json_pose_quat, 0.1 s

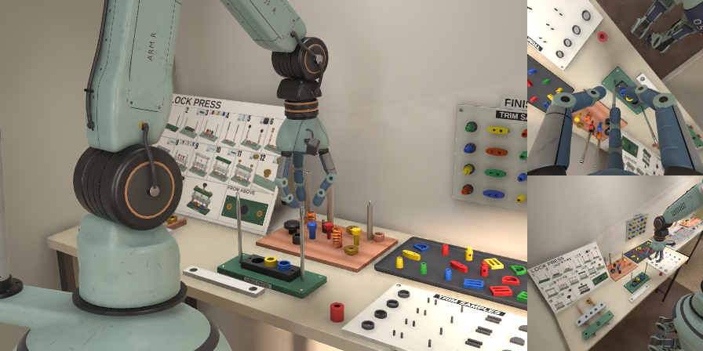R 294 -167 201, -2 -2 -100, 3 100 -2, 32, tips 0 -24 147, 21 12 146, -21 12 146. Base. Camera -826 -506 610, 89 33 -30, 34 -94 -3
{"arm": {"position": [0.294, -0.167, 0.201], "rotation": [0.011, -0.015, -1.000, 0.012], "gripper": 0.032, "thumb": [0.000, -0.024, 0.147], "index": [0.021, 0.012, 0.146], "middle": [-0.021, 0.012, 0.146]}, "base": [0.000, 0.000, 0.000]}

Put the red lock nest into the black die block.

{"arm": {"position": [0.259, -0.209, 0.187], "rotation": [0.009, -0.024, -1.000, -0.013], "thumb": [0.000, -0.025, 0.146]}}
